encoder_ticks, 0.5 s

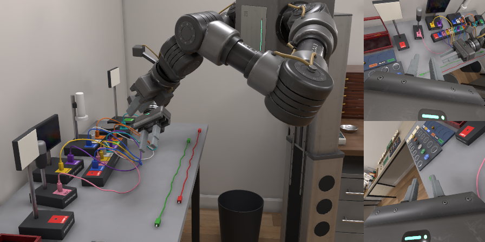R joints 53 15 -75 98 -31 -24 -85, 499 136 189, 26 82 -51, 72 -51 -46, 32. L joints 60 59 -40 119 -72 -4 -89, 539 271 342, 45 -54 -71, -77 -64 0, 27. Torso joints 861. Base. Camera 623 1255 625, -19 -93 -31, -98 20 -2
2646,2217,1190,3167,1693,1776,1077,32,2727,2723,1588,3406,1228,1997,1039,27,861,0,0,2048

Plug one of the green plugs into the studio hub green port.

2647,2043,1024,2909,1835,1821,693,32,2727,2722,1588,3406,1228,1997,1040,27,861,0,0,2048
